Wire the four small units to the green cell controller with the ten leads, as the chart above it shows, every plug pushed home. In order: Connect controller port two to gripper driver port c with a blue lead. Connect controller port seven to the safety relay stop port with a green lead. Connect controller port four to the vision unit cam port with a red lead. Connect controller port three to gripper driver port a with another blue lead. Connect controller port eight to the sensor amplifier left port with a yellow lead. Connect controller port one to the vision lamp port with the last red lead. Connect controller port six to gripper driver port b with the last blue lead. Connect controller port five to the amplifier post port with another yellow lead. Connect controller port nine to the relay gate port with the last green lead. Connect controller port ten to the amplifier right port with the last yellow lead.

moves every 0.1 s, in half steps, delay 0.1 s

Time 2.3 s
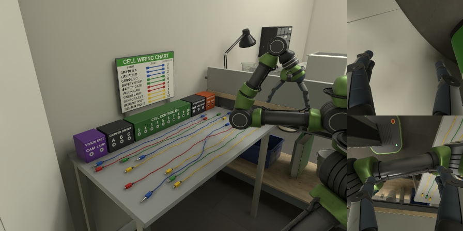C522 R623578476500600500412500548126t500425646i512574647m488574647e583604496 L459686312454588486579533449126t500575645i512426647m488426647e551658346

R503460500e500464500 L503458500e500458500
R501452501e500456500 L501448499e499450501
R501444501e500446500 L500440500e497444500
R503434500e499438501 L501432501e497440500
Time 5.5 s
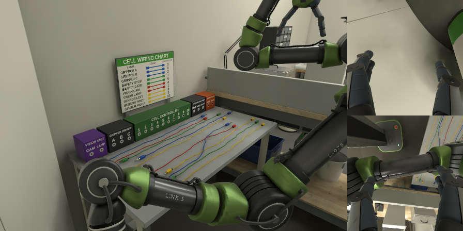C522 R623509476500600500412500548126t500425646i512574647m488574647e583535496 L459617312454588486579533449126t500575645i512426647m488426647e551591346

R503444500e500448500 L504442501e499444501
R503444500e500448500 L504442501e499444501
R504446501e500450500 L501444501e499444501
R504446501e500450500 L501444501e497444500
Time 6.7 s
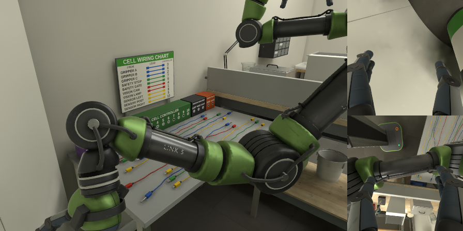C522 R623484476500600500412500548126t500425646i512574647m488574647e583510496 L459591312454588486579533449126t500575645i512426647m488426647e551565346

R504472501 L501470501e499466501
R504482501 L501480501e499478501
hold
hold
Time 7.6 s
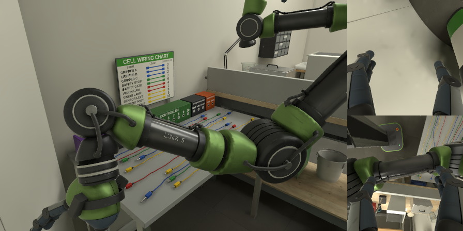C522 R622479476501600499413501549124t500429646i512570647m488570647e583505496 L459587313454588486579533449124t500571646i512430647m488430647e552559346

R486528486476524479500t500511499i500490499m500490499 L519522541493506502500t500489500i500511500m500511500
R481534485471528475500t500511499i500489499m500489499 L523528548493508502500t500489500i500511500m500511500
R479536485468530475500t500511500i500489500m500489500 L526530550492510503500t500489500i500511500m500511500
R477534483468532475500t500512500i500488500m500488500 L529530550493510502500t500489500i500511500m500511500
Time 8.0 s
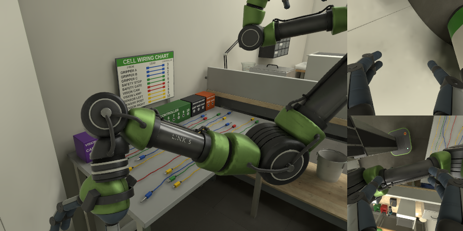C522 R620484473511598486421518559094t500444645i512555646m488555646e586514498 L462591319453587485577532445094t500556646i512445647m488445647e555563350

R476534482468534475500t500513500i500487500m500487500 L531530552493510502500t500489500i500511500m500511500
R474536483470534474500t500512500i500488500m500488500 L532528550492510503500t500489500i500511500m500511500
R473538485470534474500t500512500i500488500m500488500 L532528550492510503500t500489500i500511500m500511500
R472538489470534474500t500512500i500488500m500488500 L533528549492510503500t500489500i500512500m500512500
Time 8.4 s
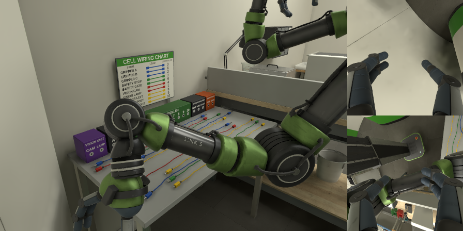C522 R616489470521592467436539567065t500458645i512541647m488541647e593529500 L466596327451586484574531440068t500543646i512458647m488458647e562568354

R470538491470534476500t500512500i500488500m500488500 L533526549493510502500t500488500i500512500m500512500
R470538491470536476500t500512500i500488500m500488500 L536524549493508502500t500488500i500512500m500512500
R470540491471536475500t500512500i500488500m500488500 L536524549493510502500t500487500i500513500m500513500
R469540492471536475500t500504499i500497499m500497499 L536524549492510503500t500496499i500503499m500503499
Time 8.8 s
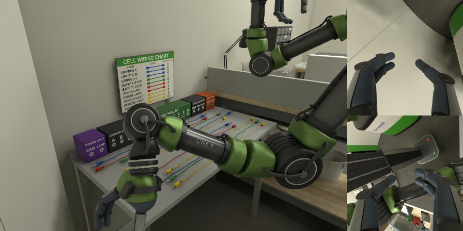C522 R610495467525582448456558569037t500473646i512527647m488527647e602542499 L471601334449584483570529435040t500529646i512472647m488472647e569573358

R470542493471536475500t500511497i500491498m500491498 L538524547492510503500t500488496i500509497m500509497
R469542495470536476500t500502500i500499500m500499500 L538524547492510503500t500497499i500502499m500502499
R469544495470536476500t500509498i500493499m500493499 L538524547493510502500t500490498i500508499m500508499
R467544496470534476500t500498501i500499501m500499501 L539524549493512502500t500501502i500500502m500500502
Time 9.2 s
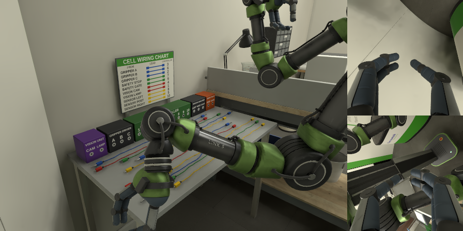C522 R605502466524568431479573565022t500481644i512520646m488520646e612555497 L477605342447583482566527430023t500520644i512479645m488479645e577576361

R467546496471534475500t500503499i500497499m500497499 L538522547493512502500t500498500i500502500m500502500
R467546496471536475500t500496502i500501501m500501501 L539522546493512504500t500491497i500508498m500508498
R469546495470536476500 L540522545493510504500t500502501i500500501m500500501
R470546496471536478500 L542522546494510503500i500498501m500498501
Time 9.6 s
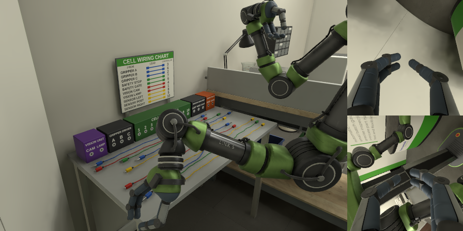C522 R599509465518553417501584554020t500481645i512519646m488518646e624566492 L482608350445581482561524425012t500514643i512484645m488484645e585579363

R470546496471536478500 L542520546493512502500
R469548498471536478500 L542520546493512502500
R466548498470538476500 L543522545493512502500
R466548498470538476500 L543522545494512503500
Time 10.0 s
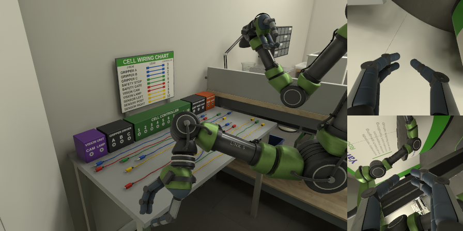C522 R594516464506537407521590537023t500479646i512519647m488519647e636574485 L489612357443580482556522420022t500520646i512481647m488481647e593582364

R467548496471538478500 L543522545494514503500
R469548498470536479500 L543520542493514504500
R469548498470536479500 L543520542493514504500
R467548499471538478500 L546520542494514503500
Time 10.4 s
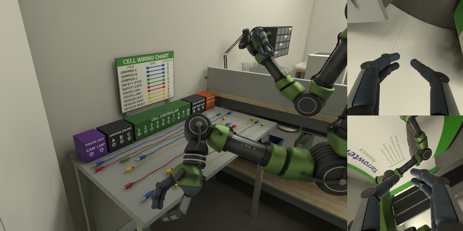C522 R588523464491521403538591516023t500479646i512519647m488519647e648580475 L495615364440578483550520416022t500520646i512481647m488481647e601583364

R466550498471538478500 L546520542494514503500
R469552498473538476500 L545520540494514503500
R469554498471538478500 L546522539494514503500
R470554499473538476500 L549520539494514503500
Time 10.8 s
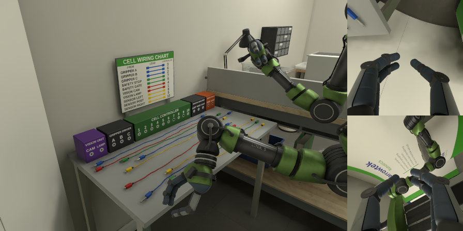C522 R582531464473508404550586493023t500479646i512519647m488519647e659583465 L502619371437577485543518411022t500520646i512481647m488481647e608584362

R470556499473538476500 L550520537494514503500
R472558500474540475500 L550518537494516503500
R472560500474540475500 L549518536494516503500
R475562500477540475500 L550518535496516504500
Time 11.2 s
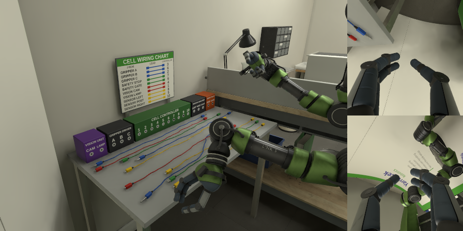C522 R576540464454498411557576469023t500479646i512519647m488519647e670584454 L510622377435575488535515408022t500520646i512481647m488481647e615584360

R476564502477538475500 L551520533496516504500
R480566503477538475500 L553518534496516504500
R483570503477538472500 L553518534494518503500
R487574504478540471500 L553518534494518503500
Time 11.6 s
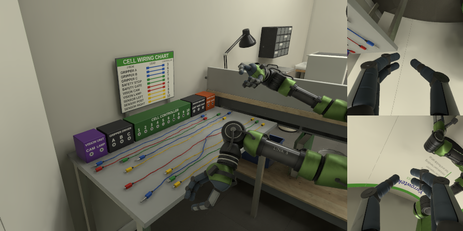C522 R572550465436495423558563448023t500479646i512519647m488519647e681582445 L518625383433573491527513405022t500520646i512481647m488481647e621584356

R492576503478540471500 L553518532494518503500
R496578504480538472500 L554518530496518504500
R500580506481538471500 L554516530496520504500
R503582506480538469500 L556516529497520503500
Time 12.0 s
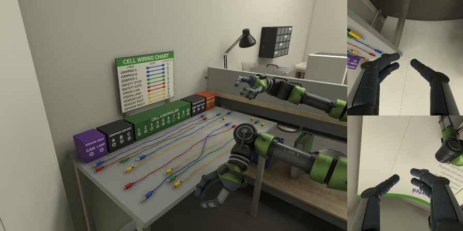C522 R569562466421498439553546429023t500479646i512519647m488519647e692579439 L526628388430572496517511402022t500520646i512481647m488481647e625583351

R507584507481538468500 L554516530497520503500
R511588508481538468500 L556516529497520503500
R514588511482538469500 L556516529496522504500
R519590512482540469500 L556516529496522504500
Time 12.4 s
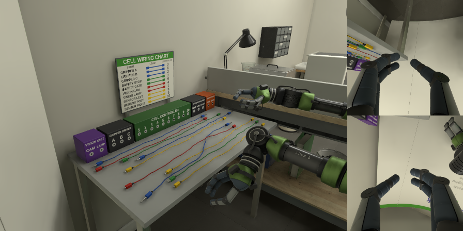C522 R570576468410507456544529415023t500479646i512519647m488519647e703575437 L534630393429570502506509401022t500520646i512481647m488481647e628582344

R521592512481540471500 L554514527496522504500
R526594511481540471500 L553514526497522503500
R528596511481540471500 L553514526497522503500
R531594511481540471500 L550514526497522503500
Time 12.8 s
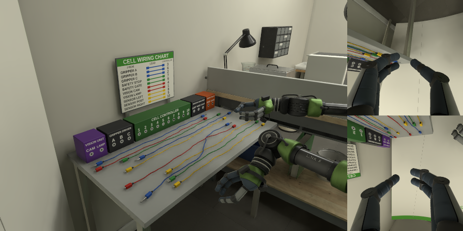C522 R573590470405518475528514405023t500479646i512519647m488519647e712572442 L543633398428569509494507400022t500520646i512481647m488481647e628580338

R531594511481538471500 L550514526497522503500
R531594508481538471500 L549514525496522501500
R531594505483538472500 L550514523497522503500
R534594499483540472500 L549514525497522503500
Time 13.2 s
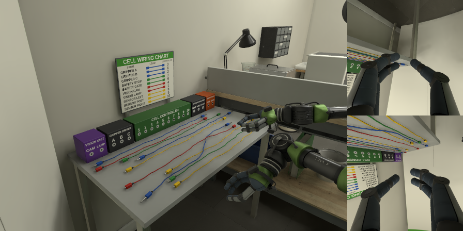C522 R578606472405531492508501400023t500479646i512519647m488519647e716570452 L551635402428568516482504402022t500520646i512481647m488481647e626579333

R537592497484540473500 L547514523497522503500
R541590492485540472500 L546514522499522501500
R542588488488540472500 L547514520499522501500
R548586482491540472500 L547512520499522501500
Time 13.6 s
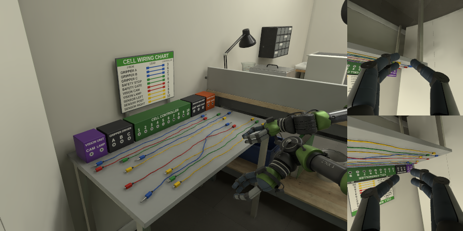C522 R584621472411544509486492401023t500479646i512519647m488519647e713572464 L558637406430567523471502404022t500520646i512481647m488481647e622578329

R551584477495540470500 L547512518497522503500
R559578471498538470500 L546512516497522503500
R562570468501536470500 L544512515497522503500
R559554471504530473500 L537510514500520503500
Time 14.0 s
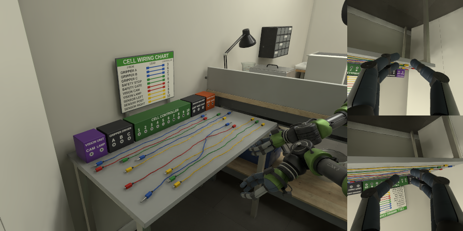C522 R592634469422557525464493407023t500479646i512519647m488519647e705575473 L566639409432566531459501409022t500520646i512481647m488481647e617578326

R551538477505524477500 L528508511500516503500
R531520485 L519504507
hold
R506502497
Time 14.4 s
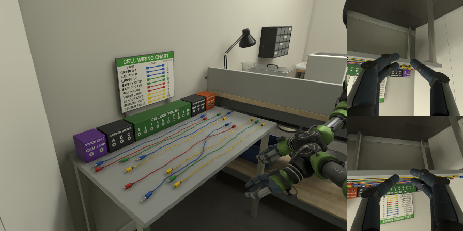C522 R600640466433565536453500412023t500479646i512519647m488519647e697577477 L570640411433565536452500412022t500520646i512481647m488481647e613577324

hold
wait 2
R500496500 L500496500
R500486500e499488499 L500486500e501488499
R500472500e499472499 L501472499e500472500
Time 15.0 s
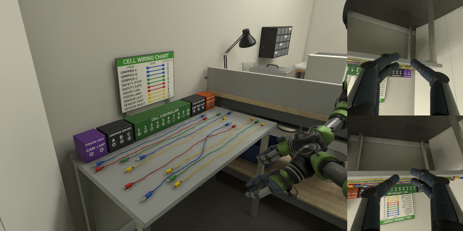C522 R600641466433565536452500412023t500479646i512519647m488519647e696577477 L570640411434565536452500412022t500520646i512481647m488481647e613577324

R500454500e499456499 L501454499e501454499
R500438500e500446500 L501440499e500446497
R501432499e501442501 L500432500e501442496
R501434499e501442501 L500434500e501442499
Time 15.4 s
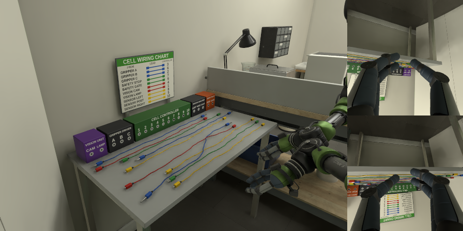C522 R600635466433565536452500412023t500479646i512519647m488519647e696572477 L571634411434565536452500412022t500520646i512481647m488481647e613572324

R501440499e500442500 L500440500e501442499
R500444500e499444499 L501444499e500442500
R500442500e500444500 L501442499e500442500
R500442500e499444499 L501442499e500444500
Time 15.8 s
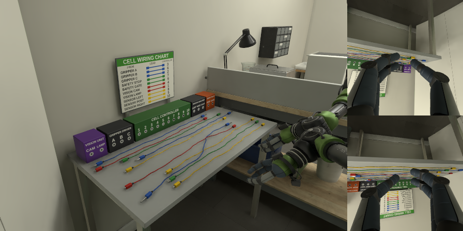C522 R600624466433565536452500412023t500479646i512519647m488519647e696563477 L570624411434565536452500412022t500520646i512481647m488481647e613562324

R500442500e500444500 L500442500e500444500
R501446499e499444499 L500446500e501444501
R501444499e499444499 L500444500e501444501
R501448499e499444499 L500448500e501444501
